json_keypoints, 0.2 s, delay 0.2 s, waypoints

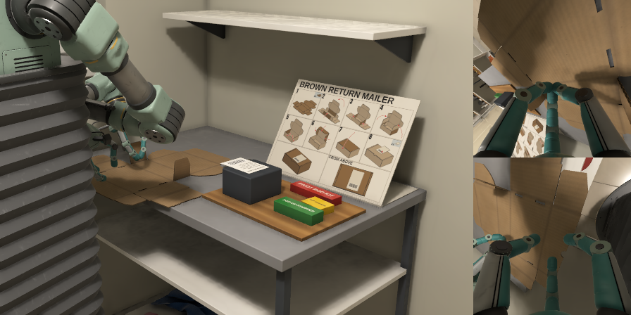R 336 1 72, 47 -11 -87, -76 46 -47, 44, tips 0 -30 147, 26 15 147, -26 15 146. L 513 35 58, -9 -52 -85, 19 83 -53, 0, tips 0 8 147, 6 -3 147, -6 -3 147. Base. Camera -725 -1074 592, 81 50 -31, 52 -85 1
{"right": {"points": [279.5, 13.9, 176.8, 360.4, -13.9, 86.7, 311.8, 15.3, 56.9], "thumb": [0.0, -30.3, 146.6], "index": [26.2, 14.8, 146.6], "middle": [-25.6, 15.1, 146.5]}, "left": {"points": [523.3, 97.3, 160.0, 514.8, 42.9, 53.0, 511.0, 26.3, 63.5], "thumb": [0.0, 8.1, 147.1], "index": [6.4, -2.8, 147.4], "middle": [-6.3, -2.9, 147.5]}, "base": [0.0, 0.0, 0.000]}

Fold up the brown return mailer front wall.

{"right": {"points": [253.9, 55.9, 127.1, 347.3, 34.7, 47.9, 297.6, 51.2, 10.9], "thumb": [0.0, -30.4, 146.7], "index": [26.3, 14.6, 146.6], "middle": [-25.7, 14.8, 146.6]}, "left": {"points": [524.9, 98.8, 122.6, 516.2, 42.6, 16.5, 512.2, 26.3, 27.3], "thumb": [0.0, 4.1, 145.1], "index": [-0.2, 0.8, 143.7], "middle": [-0.1, 0.9, 143.8]}, "base": [-0.2, -0.2, 0.000]}
